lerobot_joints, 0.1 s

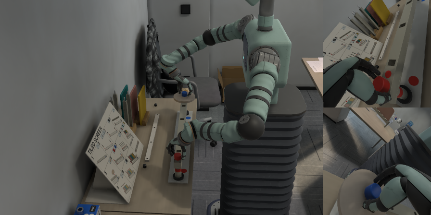R joints 45 53 -62 81 138 -116 -90, 363 -283 147, 0 1 -100, -94 34 0, 43, tips 13 11 105, 18 67 105, 3 67 105. L joints 16 72 -50 113 59 -37 24, 364 286 133, -1 0 -100, -81 58 1, 43, tips 12 -11 104, 17 -67 105, 3 -67 106. Torso joints 413. Base. Camera 252 1640 1146, 11 -86 -49, -99 -10 -4
{"right_j1.pos": 45.5, "right_j2.pos": 53.0, "right_j3.pos": -62.2, "right_j4.pos": 80.6, "right_j5.pos": 138.2, "right_j6.pos": -116.2, "right_j7.pos": -90.0, "right_grip.pos": 54, "right_thumb_x.pos": 12.6, "right_thumb_y.pos": 10.9, "right_thumb_z.pos": 104.7, "right_index_x.pos": 18.0, "right_index_y.pos": 66.7, "right_index_z.pos": 105.2, "right_middle_x.pos": 3.4, "right_middle_y.pos": 67.3, "right_middle_z.pos": 105.3, "left_j1.pos": 16.4, "left_j2.pos": 71.8, "left_j3.pos": -49.9, "left_j4.pos": 113.0, "left_j5.pos": 59.4, "left_j6.pos": -36.8, "left_j7.pos": 24.4, "left_grip.pos": 54, "left_thumb_x.pos": 12.2, "left_thumb_y.pos": -11.3, "left_thumb_z.pos": 104.3, "left_index_x.pos": 17.4, "left_index_y.pos": -67.1, "left_index_z.pos": 105.4, "left_middle_x.pos": 3.1, "left_middle_y.pos": -67.3, "left_middle_z.pos": 105.5, "t1.pos": 413.3, "forward.pos": 0.0, "left.pos": 0.0, "turn_left.pos": 0.0}

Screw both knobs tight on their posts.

{"right_j1.pos": 49.3, "right_j2.pos": 49.6, "right_j3.pos": -66.8, "right_j4.pos": 81.3, "right_j5.pos": 137.4, "right_j6.pos": -128.0, "right_j7.pos": -98.2, "right_grip.pos": 54, "right_thumb_x.pos": 12.5, "right_thumb_y.pos": 11.1, "right_thumb_z.pos": 104.7, "right_index_x.pos": 18.1, "right_index_y.pos": 67.5, "right_index_z.pos": 105.2, "right_middle_x.pos": 3.4, "right_middle_y.pos": 67.4, "right_middle_z.pos": 105.2, "left_j1.pos": 5.8, "left_j2.pos": 62.3, "left_j3.pos": -37.3, "left_j4.pos": 118.5, "left_j5.pos": 40.7, "left_j6.pos": -58.4, "left_j7.pos": 60.2, "left_grip.pos": 54, "left_thumb_x.pos": 12.0, "left_thumb_y.pos": -10.9, "left_thumb_z.pos": 104.3, "left_index_x.pos": 17.4, "left_index_y.pos": -67.3, "left_index_z.pos": 105.4, "left_middle_x.pos": 3.2, "left_middle_y.pos": -68.1, "left_middle_z.pos": 105.4, "t1.pos": 413.2, "forward.pos": 0.0, "left.pos": 0.1, "turn_left.pos": 0.0}
